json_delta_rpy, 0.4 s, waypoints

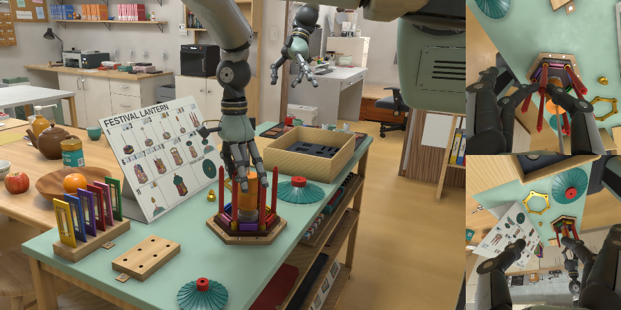R 503 -395 1127, 11 48 -87, -97 24 1, 59, tips 0 -39 145, 23 102 130, 0 37 146, -23 102 129. L 450 55 970, -5 3 -100, 84 -53 -6, 7, tips 0 12 144, 23 -78 145, 0 -12 146, -23 -89 140. Base. Camera 78 792 1310, 43 -84 -33, -89 -46 1

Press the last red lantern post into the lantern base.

{"right": {"position": {"x": 0.1, "y": 0.1, "z": 0.1}, "thumb": {"thumb_x": 0.0, "thumb_y": -0.5, "thumb_z": 0.0}, "index": {"index_x": 0.0, "index_y": -0.4, "index_z": 0.4}, "middle": {"middle_x": 0.0, "middle_y": -0.1, "middle_z": 0.1}, "ring": {"ring_x": 0.0, "ring_y": -0.1, "ring_z": 0.5}}, "left": {"position": {"x": 0.0, "y": 0.3, "z": -3.0}, "grip": 0.00, "thumb": {"thumb_x": 0.0, "thumb_y": -24.9, "thumb_z": -14.5}, "index": {"index_x": 0.0, "index_y": 0.4, "index_z": 0.2}, "middle": {"middle_x": 0.0, "middle_y": 38.9, "middle_z": -26.0}, "ring": {"ring_x": 0.0, "ring_y": -0.6, "ring_z": -0.4}}}
